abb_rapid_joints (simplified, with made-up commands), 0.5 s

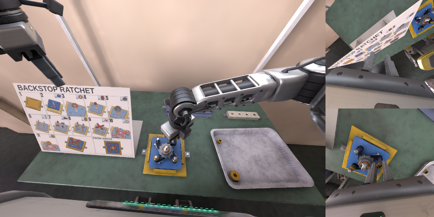R joints 86 21 -104 118 -101 78 57, 311 -33 89, 0 0 -100, 66 -76 0, 17. L joints 138 69 -114 117 114 -102 -1, 345 304 331, 0 0 -100, -73 -68 0, 30. Torso joints 472. Base. Head 4 50. Camera 117 5 501, 64 4 -77, 7 -100 0
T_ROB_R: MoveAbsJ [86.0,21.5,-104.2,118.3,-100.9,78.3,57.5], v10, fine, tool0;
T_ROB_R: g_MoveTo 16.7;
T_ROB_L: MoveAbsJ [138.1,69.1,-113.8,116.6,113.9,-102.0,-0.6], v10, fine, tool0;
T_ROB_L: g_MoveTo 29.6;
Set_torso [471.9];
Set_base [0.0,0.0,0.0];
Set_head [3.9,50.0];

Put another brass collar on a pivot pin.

T_ROB_R: MoveAbsJ [84.6,21.4,-105.5,117.5,-102.8,77.3,57.3], v30, fine, tool0;
T_ROB_R: g_MoveTo 0.0;
Set_head [3.7,50.0];
